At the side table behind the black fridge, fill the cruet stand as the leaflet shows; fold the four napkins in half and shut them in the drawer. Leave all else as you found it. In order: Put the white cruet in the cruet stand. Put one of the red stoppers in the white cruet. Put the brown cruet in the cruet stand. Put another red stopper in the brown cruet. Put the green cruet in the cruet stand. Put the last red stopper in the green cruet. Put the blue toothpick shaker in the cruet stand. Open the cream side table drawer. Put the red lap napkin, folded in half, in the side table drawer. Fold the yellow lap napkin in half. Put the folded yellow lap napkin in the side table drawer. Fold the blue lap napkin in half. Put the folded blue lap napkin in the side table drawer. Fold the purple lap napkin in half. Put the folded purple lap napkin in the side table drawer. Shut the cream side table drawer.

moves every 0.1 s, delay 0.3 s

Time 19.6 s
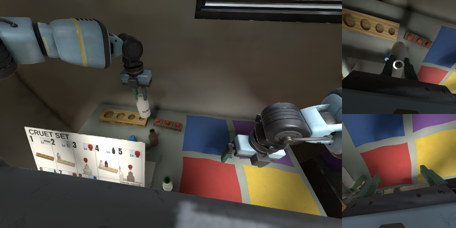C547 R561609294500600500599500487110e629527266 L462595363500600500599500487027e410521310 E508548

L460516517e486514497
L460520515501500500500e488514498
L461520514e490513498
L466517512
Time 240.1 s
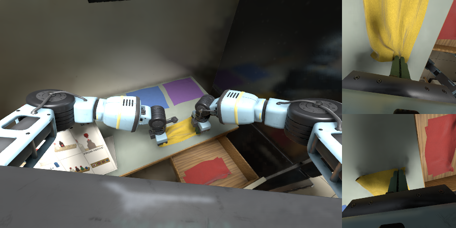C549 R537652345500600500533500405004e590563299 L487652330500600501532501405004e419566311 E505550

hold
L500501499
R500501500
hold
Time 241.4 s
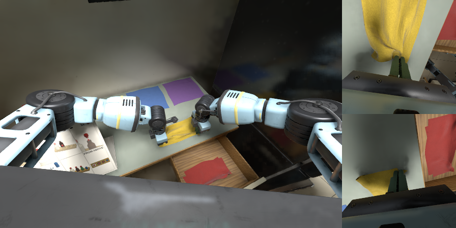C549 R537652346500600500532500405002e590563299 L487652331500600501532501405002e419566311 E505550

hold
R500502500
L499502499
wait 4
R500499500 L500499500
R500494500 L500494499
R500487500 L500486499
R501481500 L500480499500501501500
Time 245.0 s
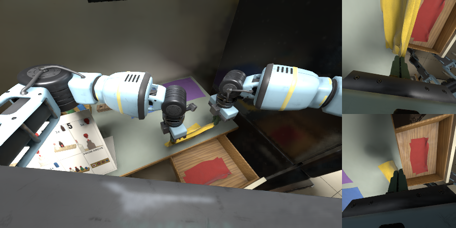C549 R552618337500600500540500408002e611543291 L503618318499600500540500408002e428550315 E505550

Re503525496
Re502523496 L500500500
Re501524496
Re499525496
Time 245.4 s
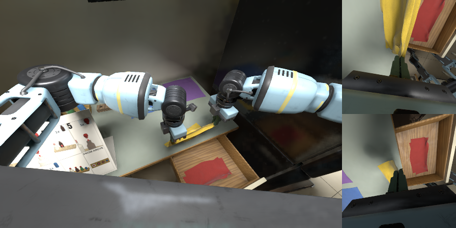C549 R551618337500600499540500408002e612551290 L503618317499600500540500408002e428550315 E505550

Re498523496
R501500500e497519497
R501502500500499499500e498511498
hold
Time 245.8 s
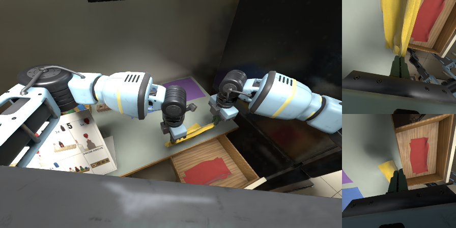C549 R551618337500600500540500408002e612561288 L503618318499600500540501408002e428550315 E505550

R500500500
hold
hold
hold
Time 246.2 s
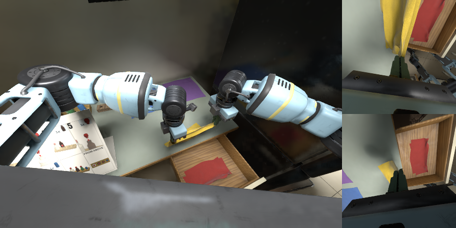C549 R552619337500600500540500409002e611564288 L503619318499600500540500408002e428550315 E505550

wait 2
R501500498 L501500498
R503500494 L503500494
R506500490 L505500490
R508500486 L507499486
R510500483 L509499482
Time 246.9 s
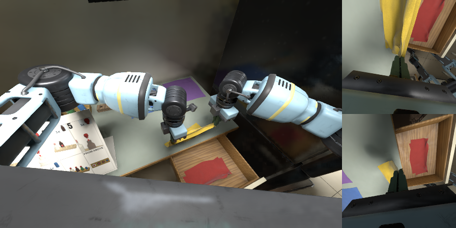C549 R552618336500600500540500408002e612564287 L504619316499600500540500408002e429550315 E505550

R512500480 L511500480
R512499478 L511500479
R512499478 L511499478
R512499479 L511499478
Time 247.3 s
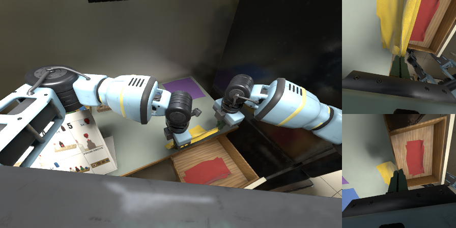C549 R557618329500600500540500409002e618564282 L508618309500600500540501408002e432551315 E505550

R513500479 L512500478
R513500479 L512500479e516499500
R513501479500501500500 L512500479e517499500
R514502480 L513501480499500500500e518502499
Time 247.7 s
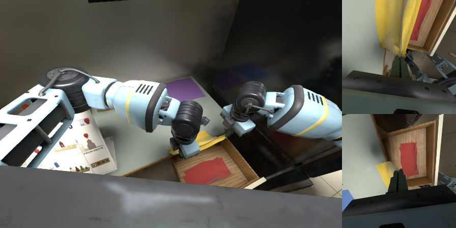C549 R562618319500600500540500408002e625564275 L513618300500600500540501408002e439552316 E505550

R515503481 L513503480
R515503482 L514504481
R516505482 L515505482
R517506483 L516506483
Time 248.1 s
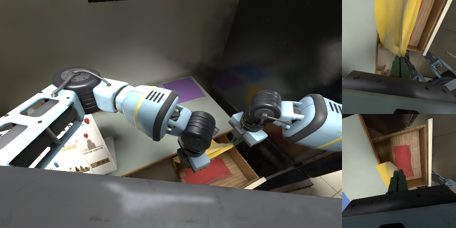C549 R568619310500600500539500408002e632563266 L519619291500600500540500408002e447553315 E505550

R517507484 L516506483
R515506486 L514506485
R512505489 L511505488
R509504492 L508504492
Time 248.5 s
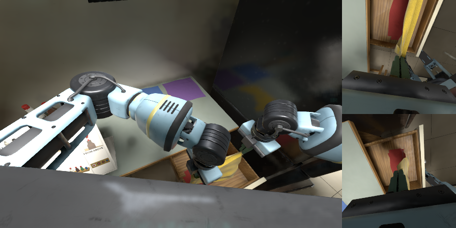C549 R575621302500600500539500408002e637562257 L526621283500600500540500408002e456555313 E505550

R506502495 L505503495
R503501497 L502501497
hold
hold
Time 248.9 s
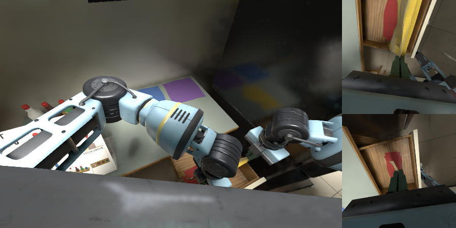C549 R579623299500600500539500408002e640561252 L530623279500600500540500408002e461557312 E505550

hold
hold
hold
hold
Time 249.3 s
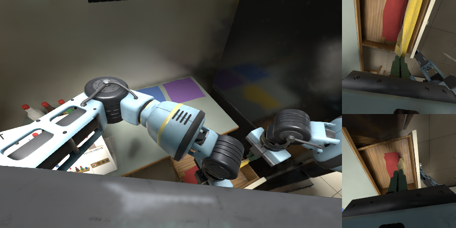C549 R579623298500600500539500408002e640561251 L531623279500600500540500408002e461557312 E505550

hold
hold
hold
hold
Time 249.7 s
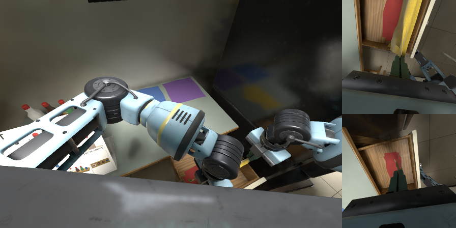C549 R579623298500600500539500408002e640561251 L530623279500600500540500408002e461557312 E505550

hold
hold
hold
hold
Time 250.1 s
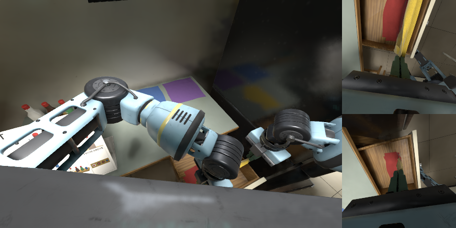C549 R579623298500600500539500408002e640561251 L530623279500600500540500408002e461557312 E505550

hold
hold
hold
hold
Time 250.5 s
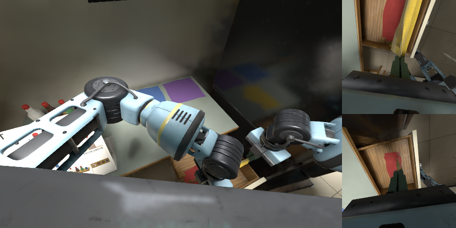C549 R579623298500600500539500408002e640561251 L530623279500600500540500408002e461557312 E505550

hold
hold
hold
hold
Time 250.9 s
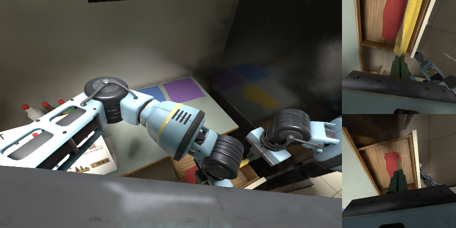C549 R579623298500600500539500408002e640561251 L530623279500600500540500408002e461557312 E505550

hold
hold
hold
hold
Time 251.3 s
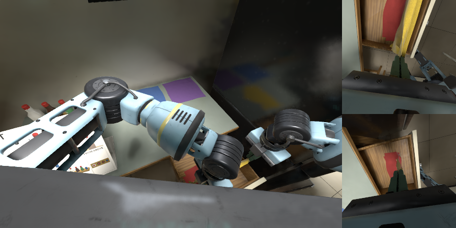C549 R579623298500600500539500408002e640561251 L530623279500600500540500408002e461557312 E505550

hold
hold
hold
hold
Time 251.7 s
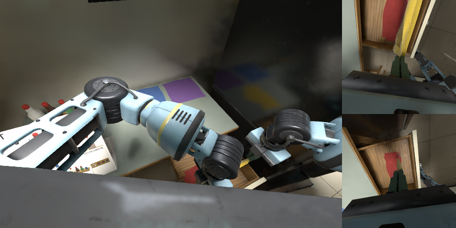C549 R579623298500600500539500408002e640561251 L530623279500600500540500408002e461557312 E505550

hold
hold
hold
hold
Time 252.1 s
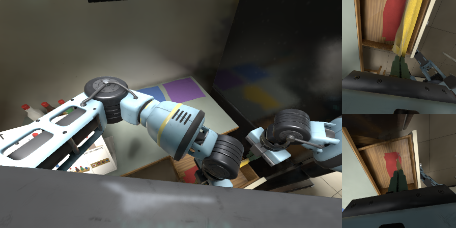C549 R579623298500600500539500408002e640561251 L530623279500600500540500408002e461557312 E505550

hold
R501502500 L500503499
R502505499500499500500 L501506498
R503510497 L502510497
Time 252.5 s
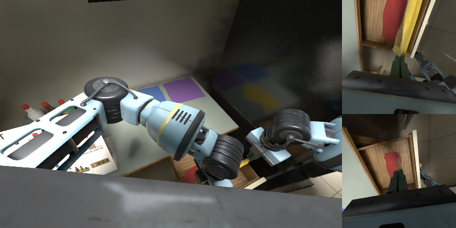C549 R579623298500600500539500408002e640561251 L530623279500600500540500408002e461557312 E505550

R503514496 L503513496500499500500
R503518496 L503518496
R503520498 L502521497
R501520504 L500521503
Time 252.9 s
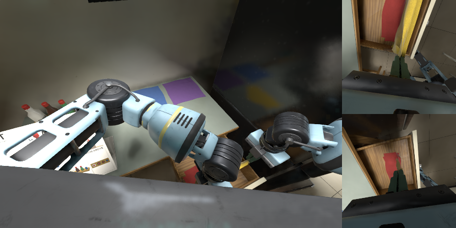C549 R580627297500600500540500408002e641562250 L531627278500600500540500408002e463559311 E505550

R498518510 L497519509e497505500
R495516514 L495517514
R494515516 L494515516
R494514516 L493515516
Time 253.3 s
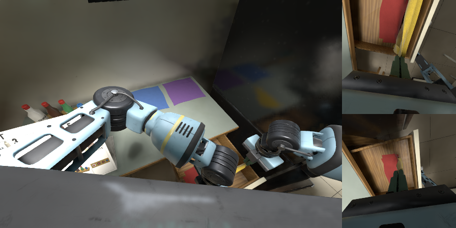C549 R580635299500600500540500408002e639565251 L531635279500600500540500408002e463563310 E505550

R494514516 L493515516
R494515516 L493515515
R494515516 L493515515
R494515515 L493516515
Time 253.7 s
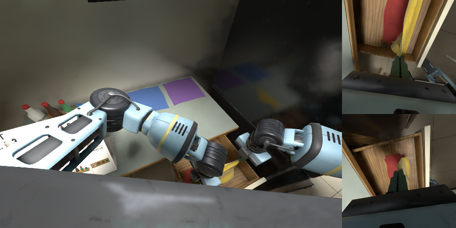C549 R577642305500600500540500408002e635570257 L529642286500600500540500408002e459566310 E505550

R494515515e490506513 L493516515
R494516515 L493516515
R494515516 L494515516
R494515515 L494515516
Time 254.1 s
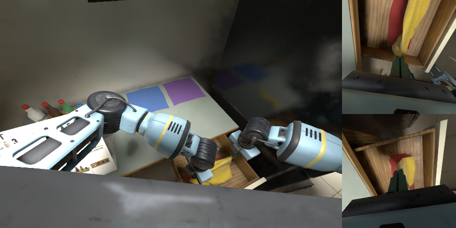C549 R574649312500600500540500408002e631573263 L526649292500600500540500408002e455569310 E505550

R494515515 L493516515
R494515515 L493516515
R494515515 L493515515
R494513513 L494513513
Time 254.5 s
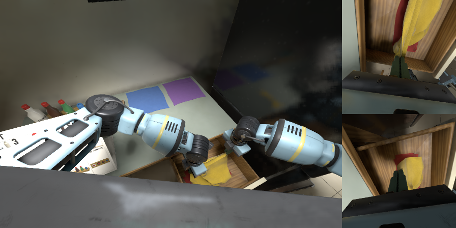C549 R571655319500600500540500408002e625577268 L523656299500600500540500408002e452572310 E505550

R496511510 L495511510e499502499
R497508508 L497508508
R498505505 L498505505
L499503502
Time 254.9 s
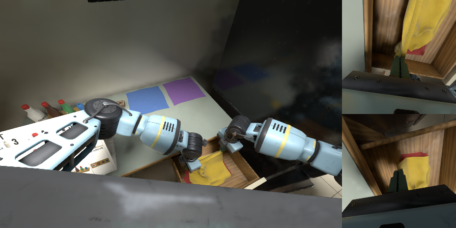C549 R569661324500600500540500408002e620581272 L520662305500600500540500408002e451574309 E505550

R500500501
hold
hold
L499500500
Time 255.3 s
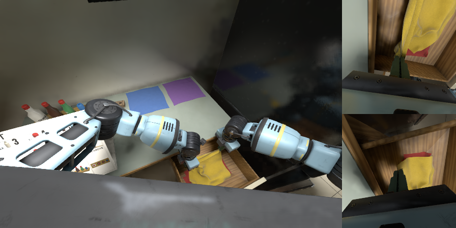C549 R568663326500600500540500408002e619581273 L520663306500600500540500408002e451574309 E505550

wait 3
R500498501 L499498501
R499496502 L499495502
R499492503 L499492503
R498489505 L498490504
R498486506 L498487506
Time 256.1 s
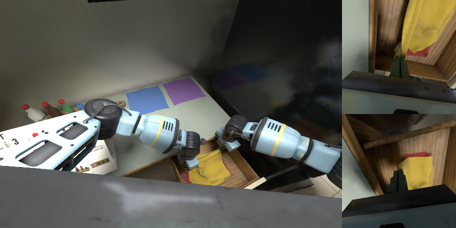C549 R568662326500600500540500408002e618581273 L519662307500600500540500408002e450574310 E505550

R497485507 L497484507
R498484507 L497483506500500500500
R498483506 L497483506
R498482505 L498483505
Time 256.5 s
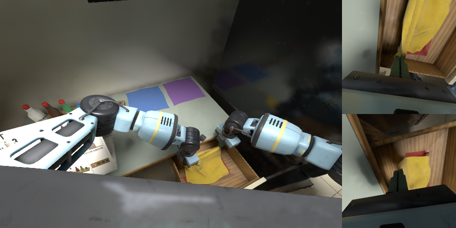C549 R567656329500600500540500408002e618579275 L519656309500600500540500408002e448570311 E505550

R498482505 L498482505e496486504
R498482505 L497482505
R498483504 L497483504
R498486504 L498485503
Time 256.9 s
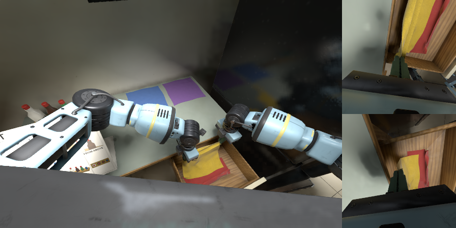C549 R566649331500600500540500408002e618576276 L518649312500600500540500408002e446566313 E505550

R499487503 L499487503
R499491502 L499491502
R500494502 L499495501
L499497501
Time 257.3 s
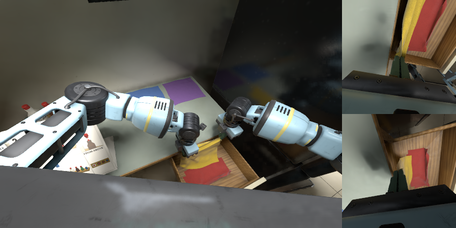C549 R565642333500600500540500408002e618573278 L517642313500600500540500408002e444561314 E505550

hold
hold
hold
hold
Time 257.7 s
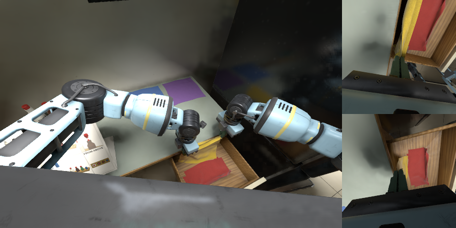C549 R565640333500600500540500408002e618573278 L516640314500600500540500408002e443561314 E505550

hold
hold
hold
hold
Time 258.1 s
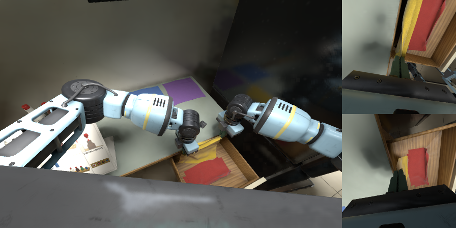C549 R565640333500600500540500408002e618573278 L516640314500600500540500408002e443561314 E505550

R500497500 L500498499
R500494499 L500495499
R500489498 L500490498
R500486497 L499487497
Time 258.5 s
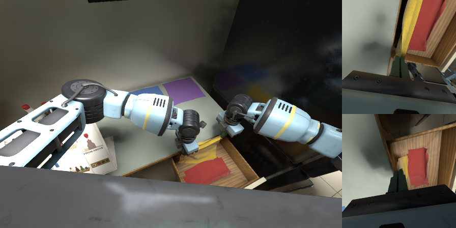C549 R565640333500600500540500408002e618573278 L517640314500600500540500408002e443560314 E505550

R499481497 L499483495
R499479496 L500482494
R500478495 L502482491e503487502
R501479493 L504486487500500501500
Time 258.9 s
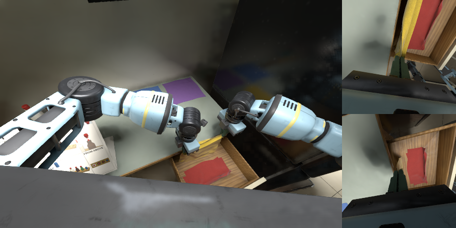C549 R565634332500600500540500408002e620570278 L516634312500600500540500409002e442558315 E505550

R504482488 L506492482
R506487484 L508496481
R508493481 L508499480
R509497480 L508500480
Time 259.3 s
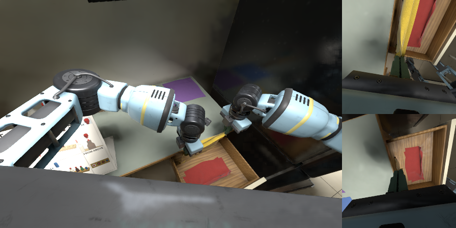C549 R566625329500600500540500408002e623566276 L518628307500600500540500408002e444553315 E505550

R510500479 L508501480
R510500479 L508500481
R510500479 L508500481
R510500479 L508500480
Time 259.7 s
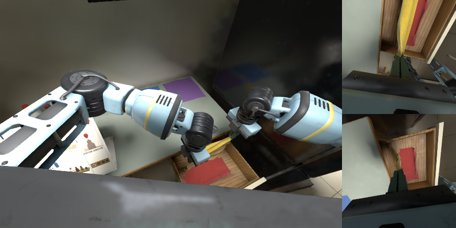C549 R569623320500600500540500408002e629565270 L522628298500600500540500408002e449554315 E505550

R510500479 L508500480
R510500479 L508500480
R509500479 L508501481
R509500479 L508501480e515500496
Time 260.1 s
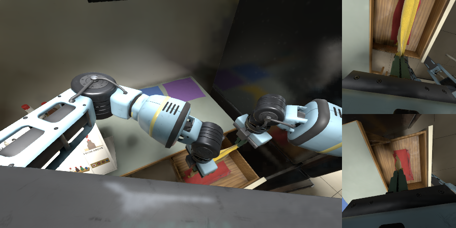C549 R573623311500600500540500408002e634564262 L526628290500600500540500408002e455556313 E505550

R510501479 L508500480
R511501479 L508500481
R510500479 L508501480
R510500479 L508500481
